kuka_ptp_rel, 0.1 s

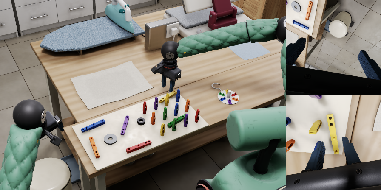R joints 125 25 -127 100 -60 67 -55, 774 -60 85, 0 0 -100, 92 39 0, 36. L joints 128 99 -85 125 -71 104 -133, 454 567 294, 37 -17 -91, -22 94 -26, 110. Torso joints 452. Base. Camera -440 630 1214, 69 -32 -65, -40 -92 3

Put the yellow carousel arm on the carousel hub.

R: PTP_REL {A1 -0.97, A2 0.34, A3 0.71, A4 0.16, A5 -1.13, A6 0.18, A7 1.51}
L: PTP_REL {A1 0.02, A2 -0.02, A3 0.04, A4 -0.03, A5 0.09, A6 0.09, A7 0.18}
